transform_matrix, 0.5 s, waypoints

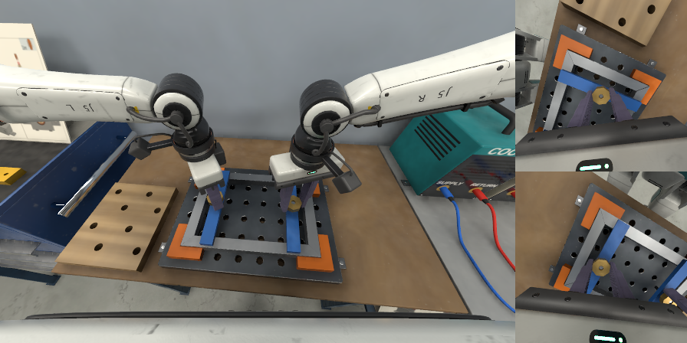R 364 -89 931, 0 0 -100, -26 97 0, 38. L 380 111 933, 0 0 -100, 89 46 0, 38. Base. Head 0 50. Camera 147 0 1316, 64 0 -77, 0 -100 0
right matrix: -0.966 -0.258 -0.001 0.364 -0.258 0.966 0.001 -0.089 0.001 0.001 -1.000 0.931; gripper: 0.038
left matrix: -0.460 0.888 0.000 0.380 0.888 0.460 0.000 0.111 0.000 -0.001 -1.000 0.933; gripper: 0.038
base: 0.000 0.000 0.000
head: 0.001 0.872

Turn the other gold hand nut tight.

right matrix: -0.966 -0.259 0.008 0.365 -0.259 0.966 0.001 -0.089 -0.008 -0.001 -1.000 0.931; gripper: 0.051
left matrix: -0.468 0.884 -0.001 0.381 0.884 0.468 -0.001 0.110 0.000 -0.001 -1.000 0.933; gripper: 0.050
